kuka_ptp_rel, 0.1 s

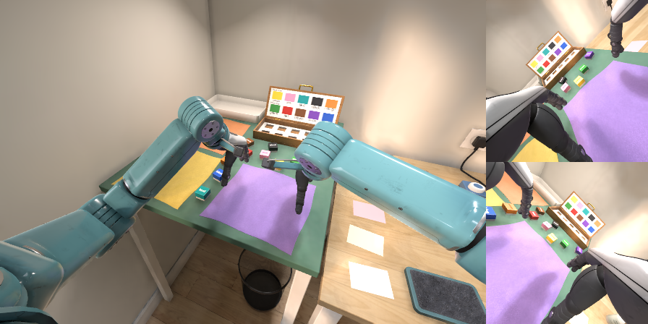R joints 91 -7 -83 69 46 -79 67, 571 122 78, 0 0 -100, 98 19 0, 96, tips 15 -12 123, 21 106 124, 4 106 125. L joints 45 37 -15 110 33 -97 27, 556 312 78, 0 0 -100, -100 -8 0, 96, tips 15 12 123, 21 -106 124, 4 -106 125. Torso joints 257. Base. Head 32 37. Camera 163 45 465, 68 42 -61, 52 -85 0

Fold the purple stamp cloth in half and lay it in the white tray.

R: PTP_REL {A1 -0.29, A2 -0.03, A3 -0.21, A4 -0.08, A5 -0.23, A6 0.24, A7 0.13}
R: GRIP(95.1)
R: SET_thumb({thumb_x 0.0, thumb_y 6.0, thumb_z 1.0})
R: SET_index({index_x 0.0, index_y -5.9, index_z 1.0})
R: SET_middle({middle_x 0.0, middle_y -6.0, middle_z 0.0})
L: PTP_REL {A1 -0.44, A2 0.00, A3 -0.02, A4 -0.06, A5 -0.18, A6 0.46, A7 -0.02}
L: GRIP(94.8)
L: SET_thumb({thumb_x 0.0, thumb_y -6.0, thumb_z 1.0})
L: SET_index({index_x 0.0, index_y 6.0, index_z 1.0})
L: SET_middle({middle_x 0.0, middle_y 5.0, middle_z 0.0})
